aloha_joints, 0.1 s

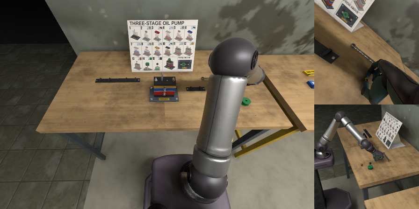R joints 6 40 -40 95 76 45 -89, 558 -245 0, 0 0 -100, 100 4 0, 2, tips 18 34 106, 19 58 108, 7 44 63, -10 41 57, -21 40 52. Torso joints 568. Camera 15 154 593, 57 1 -82, 2 -100 0
[0.097, 0.693, -0.701, 1.662, 1.327, 0.782, -1.552, 0.02, 0.018, 0.034, 0.106, 0.019, 0.058, 0.108, 0.007, 0.044, 0.063, -0.010, 0.041, 0.057, -0.021, 0.040, 0.052, 0.568]

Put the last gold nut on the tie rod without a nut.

[0.079, 0.664, -0.724, 1.650, 1.280, 0.800, -1.500, 0.00, 0.019, 0.039, 0.103, 0.020, 0.052, 0.105, 0.007, 0.045, 0.062, -0.011, 0.042, 0.056, -0.021, 0.041, 0.051, 0.568]
